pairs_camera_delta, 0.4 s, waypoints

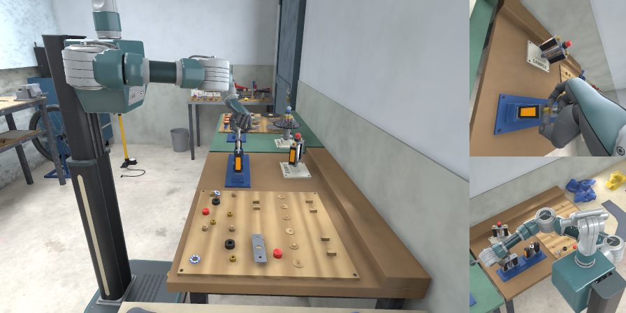R 15 -94 1097, -20 98 9, 83 21 -51, 3, tips 18 34 107, 19 59 109, 6 45 63, -10 43 56, -22 42 50. Base. Camera 440, 1 -92 -38

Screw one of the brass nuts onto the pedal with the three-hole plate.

position x=+5 y=+0 z=-1 rotation rx=+0.4 ry=-48.2 rz=-19.5 grip=+4 thumb thumb_x=+0 thumb_y=-2 thumb_z=+0 index index_x=+0 index_y=+4 index_z=-1 middle middle_x=+0 middle_y=-1 middle_z=+3 ring ring_x=+0 ring_y=-1 ring_z=+2 little little_x=+1 little_y=+0 little_z=+0 | base forward=+0 left=+0 turn_left=+0.0
